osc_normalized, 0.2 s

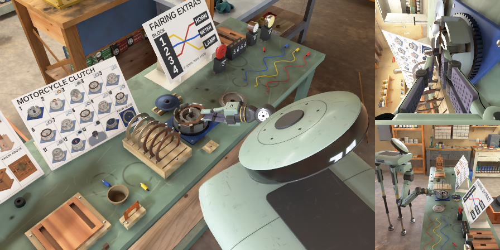R 695 -138 903, 71 65 -29, -21 -20 -96, 12. Base. Camera -126 379 1837, 62 -32 -72, -47 -88 -1

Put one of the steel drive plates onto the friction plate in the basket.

[-0.014, -0.013, 0.006, 0.000, 0.000, 0.000, 0.80, 0.000, 0.000, 0.000]
